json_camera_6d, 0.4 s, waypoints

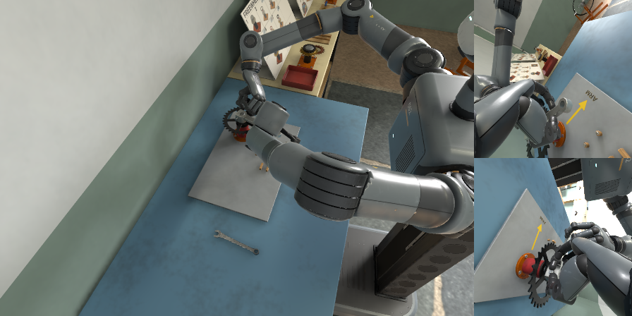R 22 -154 1059, -53 76 38, 65 65 -40, 0, tips 18 34 108, 25 55 111, 6 44 72, -13 40 64. L 97 -94 1011, -25 42 87, -41 77 -49, 4, tips 17 -31 107, 25 -59 109, 6 -45 63, -14 -43 56. Camera 1682, -3 -61 -79
{"right": {"position": [0.022, -0.154, 1.059], "rotation": [0.548, -0.038, 0.835, 0.647, 0.651, -0.396], "gripper": 0.000, "thumb": [0.018, 0.034, 0.108], "index": [0.025, 0.055, 0.111], "middle": [0.006, 0.044, 0.072], "ring": [-0.013, 0.040, 0.064]}, "left": {"position": [0.097, -0.094, 1.011], "rotation": [0.878, 0.479, 0.026, -0.407, 0.772, -0.487], "gripper": 0.004, "thumb": [0.017, -0.031, 0.107], "index": [0.025, -0.059, 0.109], "middle": [0.006, -0.045, 0.063], "ring": [-0.014, -0.043, 0.056]}}

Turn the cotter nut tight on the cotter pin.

{"right": {"position": [0.019, -0.152, 1.058], "rotation": [0.829, 0.017, 0.559, 0.539, 0.241, -0.807], "gripper": 0.001, "thumb": [0.020, 0.046, 0.102], "index": [0.024, 0.041, 0.101], "middle": [0.006, 0.044, 0.067], "ring": [-0.013, 0.040, 0.059]}, "left": {"position": [0.096, -0.093, 1.012], "rotation": [0.878, 0.478, 0.024, -0.407, 0.772, -0.488], "gripper": 0.000, "thumb": [0.020, -0.040, 0.104], "index": [0.024, -0.048, 0.103], "middle": [0.006, -0.045, 0.063], "ring": [-0.013, -0.043, 0.056]}}
